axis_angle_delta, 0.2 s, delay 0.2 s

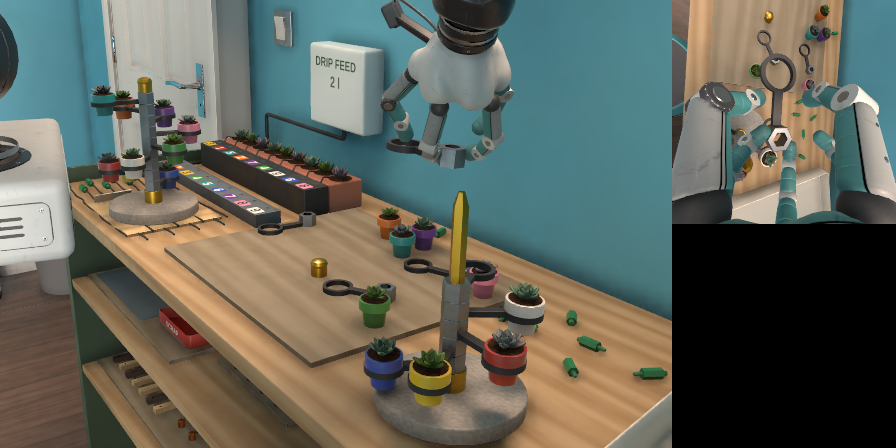R 580 -73 308, 19 55 -82, 88 -47 -12, 64, tips 0 -45 147, 42 -14 147, 26 36 147, -12 29 148, -21 -10 146. Camera 160 -844 504, 33 89 -33, 94 -35 0

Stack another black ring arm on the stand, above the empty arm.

position: -1.3 -5.6 0.5; rotation: -0.06 0.20 -0.98 0.9; gripper: 4.9; thumb: 0.0 -0.1 0.0; index: 0.1 0.0 0.0; middle: 0.0 0.0 0.0; ring: -0.1 -1.2 -0.3; little: 0.7 1.2 -0.5
